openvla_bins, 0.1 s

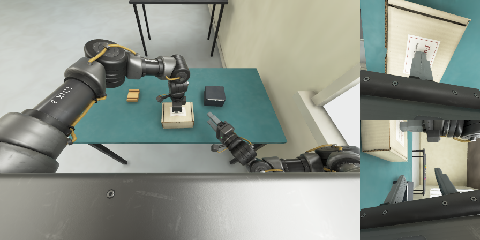R 146 -6 646, -52 -67 53, -21 -51 -84, 60. L -21 -53 751, -5 46 88, -3 -89 46, 0. Base. Head 0 60. Camera 715, 0 -50 -87

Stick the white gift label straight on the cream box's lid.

128 128 128 128 128 128 139 128 128 128 128 128 128 10 128 128 128 128 128
